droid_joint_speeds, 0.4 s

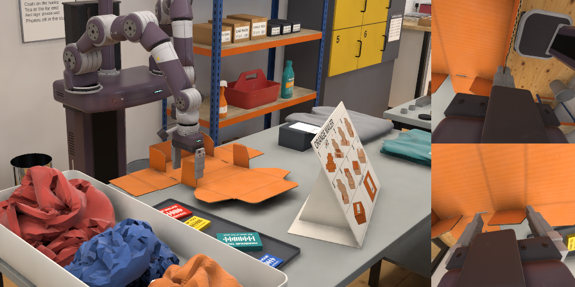R joints -7 48 20 76 0 36 -82, 528 -134 52, 1 0 -100, 100 -3 1, 94. L joints -31 28 25 110 -1 17 -61, 353 18 72, 1 0 -100, -100 5 -1, 3. Torso joints 713. Base. Camera 1691 -1250 731, -64 68 -34, 72 69 3

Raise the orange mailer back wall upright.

[-0.02, -0.32, 0.08, 0.31, 0.00, -0.07, 0.02, 0.00, 0.00, 0.00, 0.00, -0.01, 0.00, 0.00, 0.00, 1.00, 0.000, 0.000, 0.000, 0.000]
